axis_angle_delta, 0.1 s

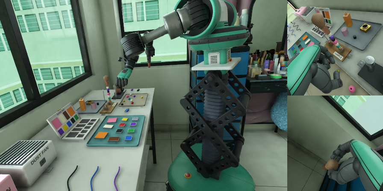R 577 -223 207, 0 -2 -100, 50 -86 2, 26, tips 15 25 124, 23 66 125, 7 66 125, -10 43 56, -22 42 51. L 523 198 91, 14 1 -99, 6 -100 -1, 11, tips 17 -28 106, 17 -65 108, 6 -43 74, -10 -41 66, -22 -39 59. Base. Camera -242 971 414, 57 -75 -34, -81 -58 -8

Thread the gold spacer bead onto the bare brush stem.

right position: 0.0 0.0 0.0; gripper: 1.2; thumb: 0.1 1.1 -0.2; index: -0.1 -0.5 -0.1; middle: 0.0 -0.6 -0.2; ring: 0.0 0.0 0.0; little: 0.0 0.0 0.0
left position: -1.2 0.7 -1.9; rotation: -0.01 -0.06 1.00 10.1; gripper: 1.2; thumb: 0.0 0.0 0.0; index: 0.0 0.0 0.0; middle: 0.0 0.0 -0.1; ring: 0.0 0.0 0.0; little: 0.0 0.0 0.0
